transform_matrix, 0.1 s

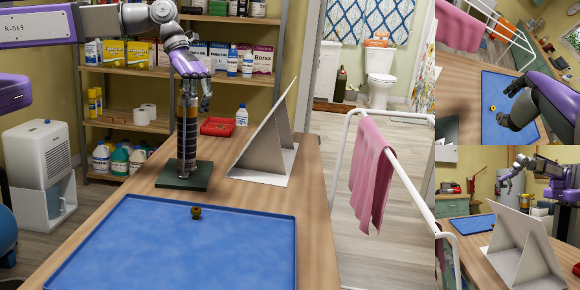R 686 65 269, -1 0 -100, 81 -58 -1, 42, tips 15 20 122, 23 76 123, 7 77 123, -9 31 78, -19 32 70. Base. Camera 908 -838 503, -17 92 -34, 98 19 5
matrix: 0.584 0.812 -0.006 0.686 0.812 -0.584 0.002 0.065 -0.002 -0.006 -1.000 0.269; gripper: 0.042; thumb: 0.015 0.020 0.122; index: 0.023 0.076 0.123; middle: 0.007 0.077 0.123; ring: -0.009 0.031 0.078; little: -0.019 0.032 0.070
base: 0.000 0.000 0.000

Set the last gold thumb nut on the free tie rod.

matrix: 0.488 0.873 0.001 0.694 0.873 -0.488 -0.004 0.039 -0.003 0.003 -1.000 0.222; thumb: 0.015 0.019 0.122; little: -0.018 0.032 0.070
